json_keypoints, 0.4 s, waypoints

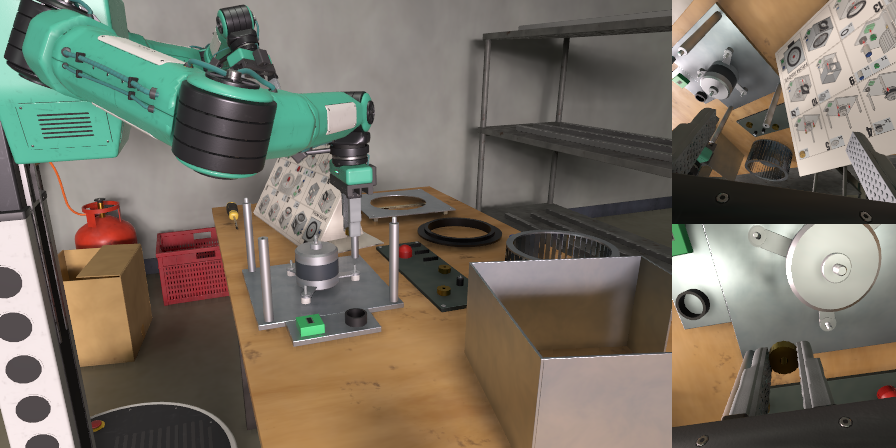R 524 -285 140, 1 -1 -100, -1 100 -1, 22. L 438 107 343, 22 -42 -88, 73 67 -14, 110. Base. Camera 251 -1157 439, 26 92 -30, 96 -28 -3
{"right": {"points": [522.9, -284.3, 259.8, 524.1, -306.5, 140.0, 523.8, -264.2, 139.6]}, "left": {"points": [411.4, 157.7, 449.0, 485.0, 150.3, 334.3, 390.1, 63.4, 352.7]}, "base": [0.0, 0.0, 0.000]}

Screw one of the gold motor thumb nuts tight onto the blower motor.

{"right": {"points": [438.2, -295.8, 269.3, 442.2, -313.7, 149.4, 434.1, -280.0, 149.1]}, "left": {"points": [411.0, 157.7, 449.1, 484.7, 150.4, 334.4, 389.8, 63.4, 352.7]}}
